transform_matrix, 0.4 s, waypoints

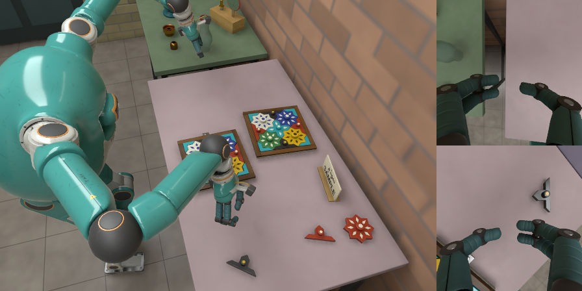R 501 -358 906, 21 -27 -94, -55 -83 11, 23, tips 0 -21 129, 12 19 130, -12 20 131. L 477 334 965, 30 15 -94, 10 -99 -12, 30, tips 0 24 129, 12 -23 131, -12 -23 130. Camera 386 -784 1742, 9 63 -77, 99 -14 1
right matrix: 0.809 -0.549 0.211 0.501 -0.493 -0.828 -0.268 -0.358 0.322 0.112 -0.940 0.906; gripper: 0.023; thumb: 0.000 -0.021 0.129; index: 0.012 0.019 0.130; middle: -0.012 0.020 0.131
left matrix: 0.948 0.103 0.300 0.477 0.060 -0.987 0.149 0.334 0.311 -0.124 -0.942 0.965; gripper: 0.030; thumb: 0.000 0.024 0.129; index: 0.012 -0.023 0.131; middle: -0.012 -0.023 0.130

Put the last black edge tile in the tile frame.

right matrix: 0.660 -0.741 0.127 0.511 -0.685 -0.662 -0.304 -0.476 0.309 0.114 -0.944 0.887; index: 0.012 0.018 0.130
left matrix: 0.948 0.103 0.300 0.477 0.060 -0.987 0.150 0.335 0.311 -0.124 -0.942 0.965; index: 0.012 -0.022 0.130
